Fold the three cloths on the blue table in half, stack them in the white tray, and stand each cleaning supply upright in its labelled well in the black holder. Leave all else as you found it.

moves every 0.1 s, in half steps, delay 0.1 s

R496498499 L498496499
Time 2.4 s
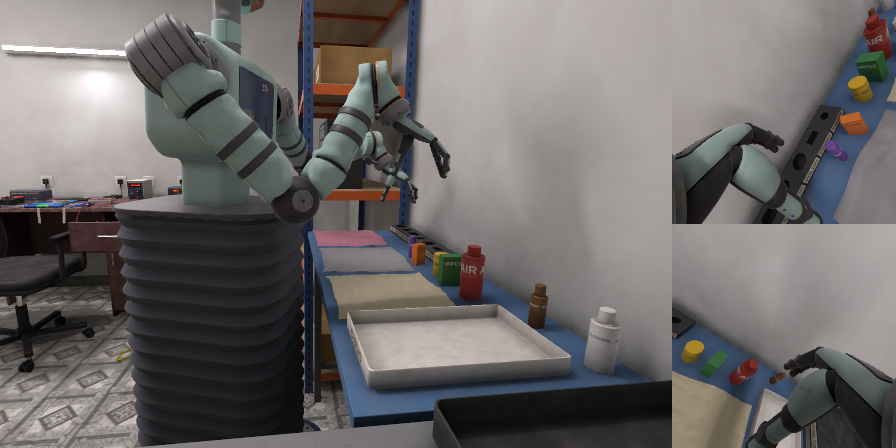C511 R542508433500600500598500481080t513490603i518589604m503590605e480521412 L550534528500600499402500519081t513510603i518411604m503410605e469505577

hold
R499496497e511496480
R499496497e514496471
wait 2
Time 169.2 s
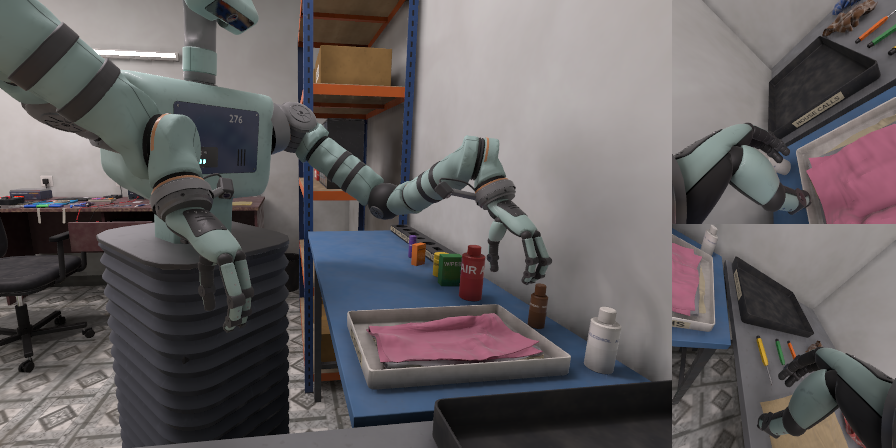C511 R465542338500600500573500431046t512510604i518569605m504569605e400453318 L570545383500600500451500587049t512491605i518430606m503430606e530527466

R460488461498492499500t500499500i500501500m500501500 L502492494500494500500t501502500i500497500m500498500
R465490465500494500500 L501492496499494497500
R472494471499496502500t500499500i500501500m500501500 L501494496t500502500m500498500
R477492475499496502500 L501494496500496500500
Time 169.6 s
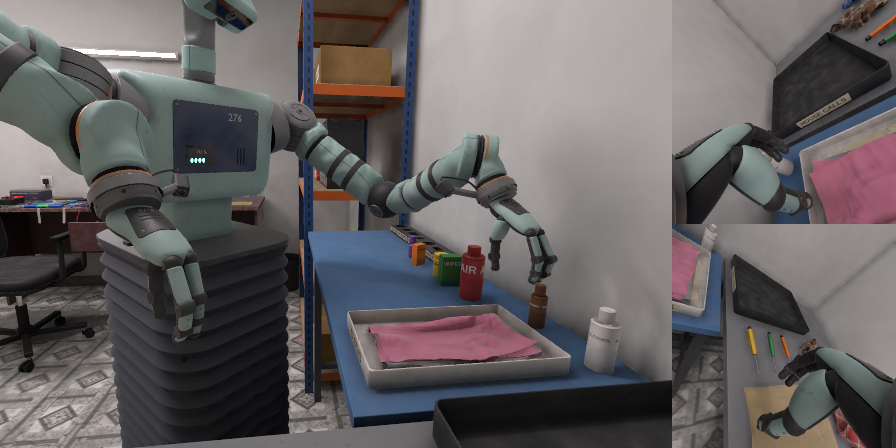C511 R458540330500600500576500435048t512509604i518570605m504570605e386454318 L570544382500600500448500585052t513493605i518428606m503428606e530526464

R479492480500496500500e455510508 L503494499t500502500i500499500m500498500
R480494483e458512507 L501494498500496500500
R485494489500498500500
R493494496
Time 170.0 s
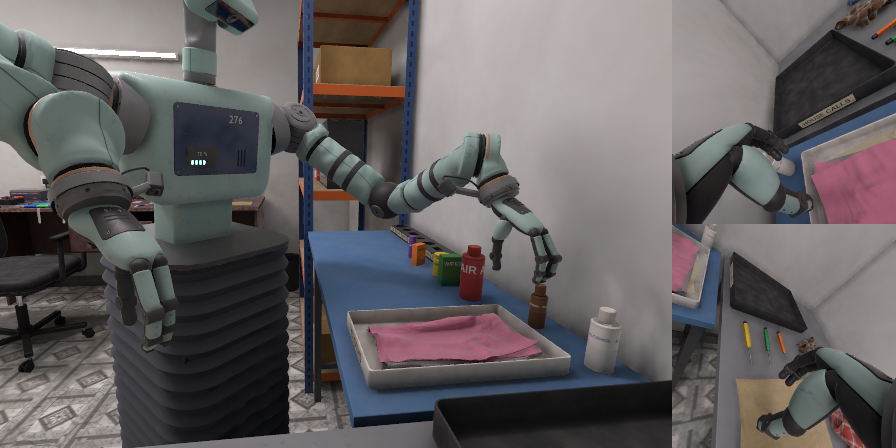C511 R453539325500600500578500437049t512509604i518570605m504570605e374456321 L571543380500600500445500584055t513495605i518427606m503426606e530526463

hold
hold
hold
hold
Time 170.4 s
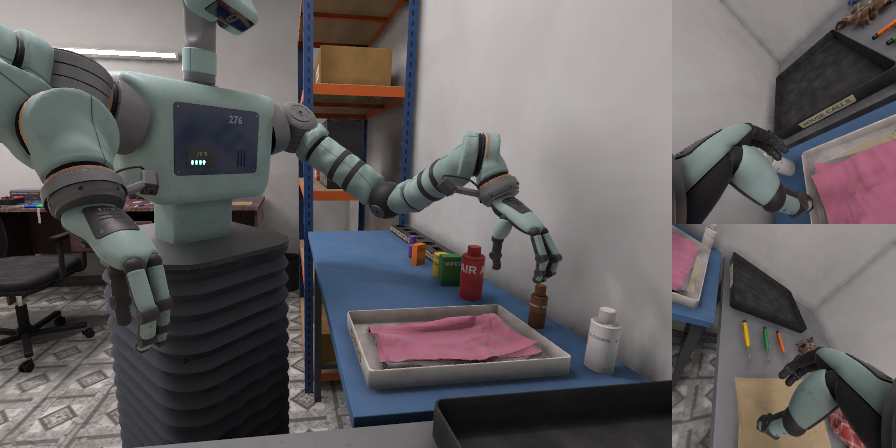C511 R453539325500600500578500437049t512509604i518570605m504570605e374456321 L571543381500600500445500584056t513495605i518427606m503426606e530526463

hold
R501496504 L501498504
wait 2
R499498502 L499496502
hold
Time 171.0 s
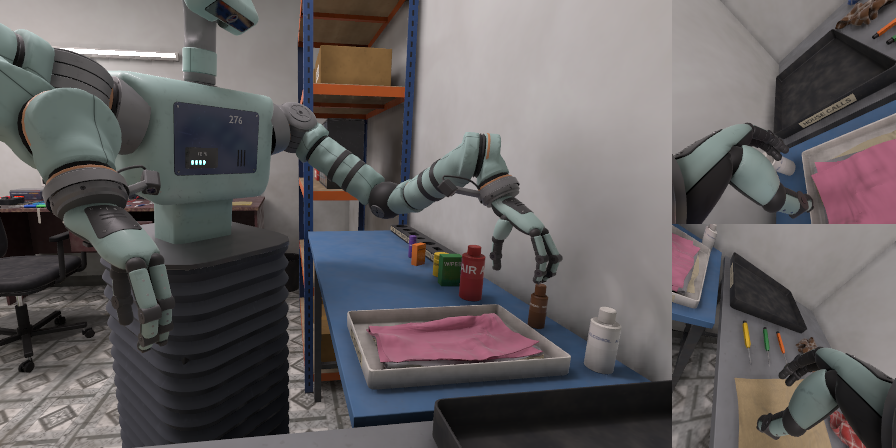C511 R453539326500600500578500437049t512509604i518570605m504570605e374456320 L571543381500600500445500584056t513495605i518427606m503426606e530526463

B504499501
B515497507
B530494514
B540492519
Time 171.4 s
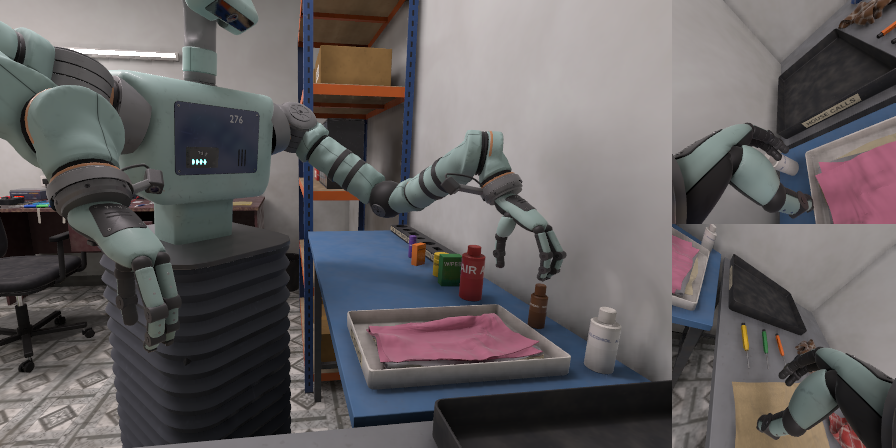C511 R457539324501600500579499438049t512509604i518570605m504570605e377456318 L574542381501600500444501583056t513495605i518427606m503426606e532526461

B543492520
B538493518
B526495513
hold
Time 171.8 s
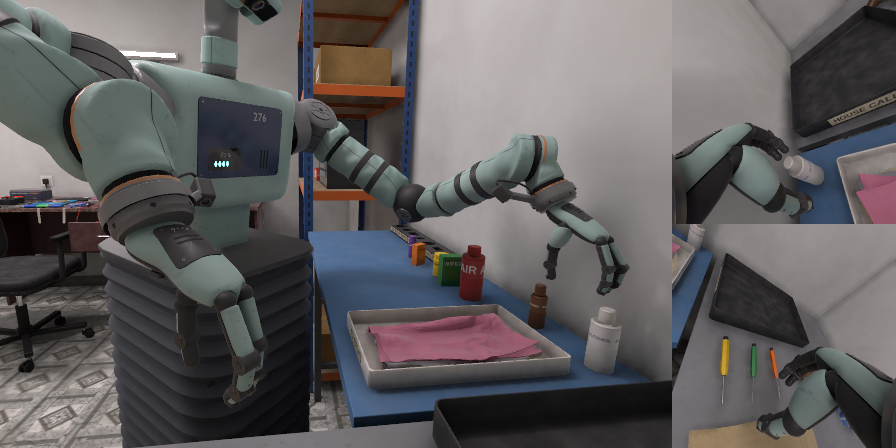C511 R479541309499600501582501443049t512509604i518570605m504570605e398456300 L592545373499600501439499580056t513495605i518427606m503426606e544526454

hold
hold
hold
hold
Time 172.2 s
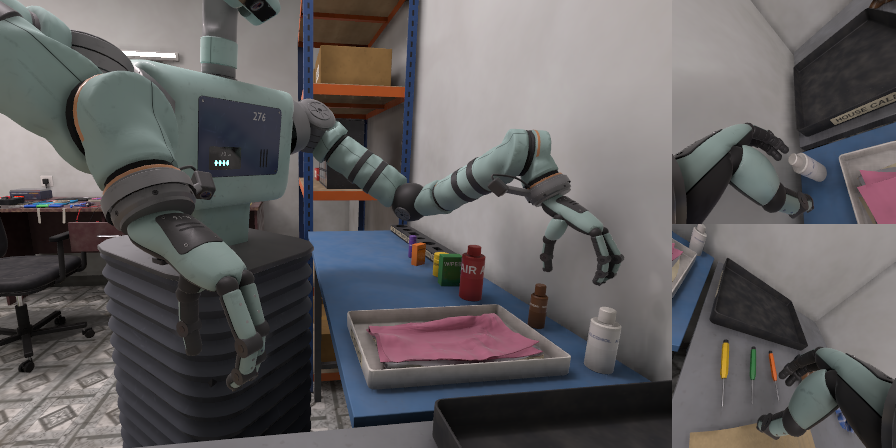C511 R476539312501600500582499443049t512509604i518570605m504570605e398456300 L589542376501600500439501579056t513495605i518427606m503426606e544526454

hold
hold
hold
hold
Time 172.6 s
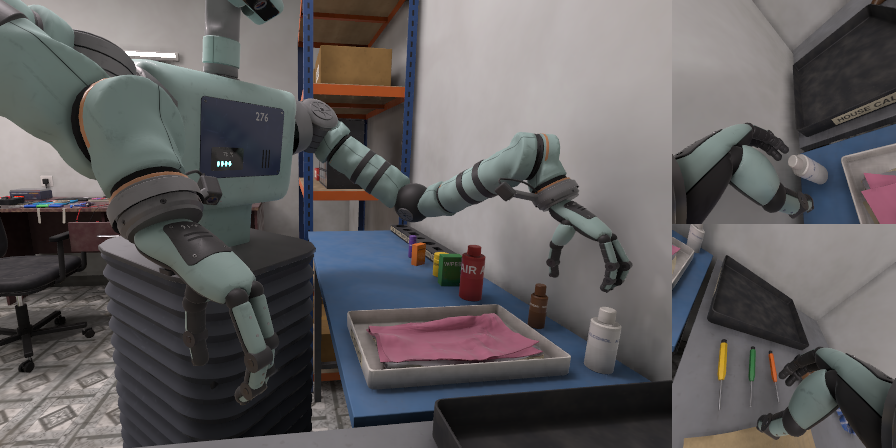C511 R478540311500600500582500443049t512509604i518570605m504570605e399456300 L591543374500600500439500579056t513495605i518427606m503426606e544526454

hold
L509502492
L521508482
L529514476
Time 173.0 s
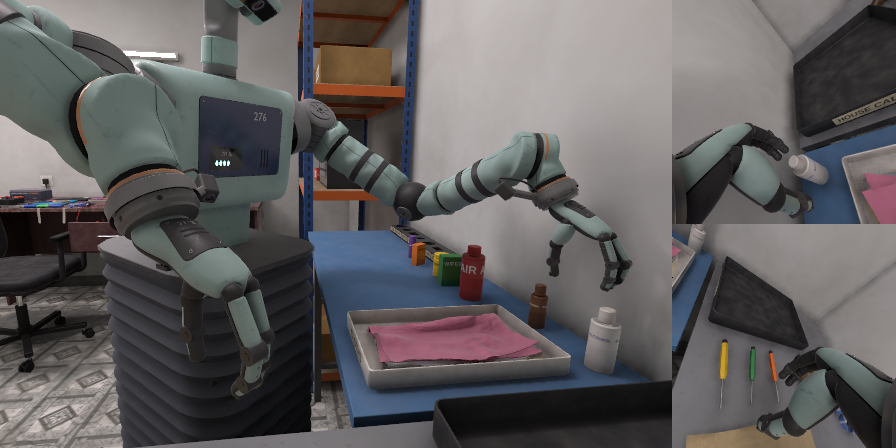C511 R477539311500600500582500443049t512509604i518570605m504570605e399456300 L592544373500600500439500579056t513495605i518427606m503426606e544525453

L532522475
L523530480
L513540487
L506546496
